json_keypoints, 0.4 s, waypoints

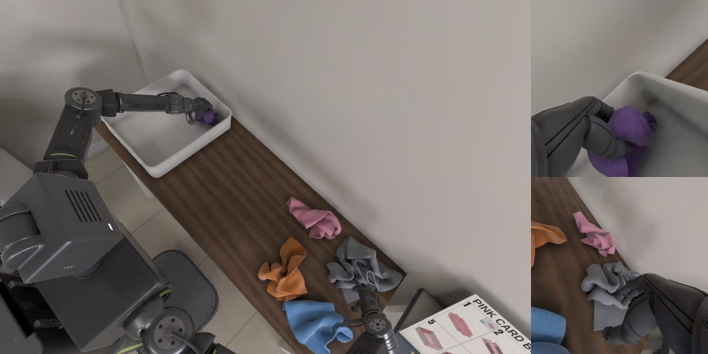R 505 -534 887, 0 1 -100, 91 41 0, 44, tips 12 11 104, 18 68 105, 3 68 105, -11 68 102, -23 70 92. L 646 383 856, 22 0 -98, -98 2 -22, 17, tips 12 -24 105, 18 -53 105, 4 -53 105, -11 -48 102, -23 -48 92. Base. Camera 180 -265 1828, 40 24 -89, 69 -71 13
{"right": {"points": [505.8, -534.7, 1006.9, 475.8, -547.0, 887.0, 534.6, -520.7, 886.9], "thumb": [12.1, 11.1, 104.5], "index": [18.1, 67.9, 105.5], "middle": [2.9, 68.3, 105.3], "ring": [-10.9, 68.3, 102.3], "little": [-23.5, 69.6, 91.7]}, "left": {"points": [619.9, 383.7, 972.8, 628.1, 383.6, 851.7, 663.9, 383.1, 859.6], "thumb": [12.2, -23.5, 105.2], "index": [18.1, -52.7, 105.3], "middle": [3.7, -52.9, 105.2], "ring": [-11.0, -47.9, 102.4], "little": [-22.8, -48.0, 92.0]}, "base": [0.0, 0.0, 0.000]}

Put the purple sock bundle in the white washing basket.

{"right": {"points": [511.2, -541.4, 991.8, 481.2, -554.2, 871.9, 540.2, -527.9, 871.8], "thumb": [12.2, 10.9, 104.5], "index": [18.1, 67.2, 105.5], "middle": [3.0, 68.5, 105.4], "ring": [-10.9, 68.5, 102.3], "little": [-23.4, 69.8, 91.7]}, "left": {"points": [597.9, 383.8, 949.2, 615.5, 383.5, 830.0, 636.3, 383.1, 835.0], "thumb": [12.8, -26.9, 104.2], "index": [18.0, -50.9, 104.8], "middle": [3.7, -51.2, 104.1], "ring": [-10.8, -46.8, 101.9], "little": [-23.1, -48.4, 92.0]}, "base": [-0.2, -0.1, 0.000]}
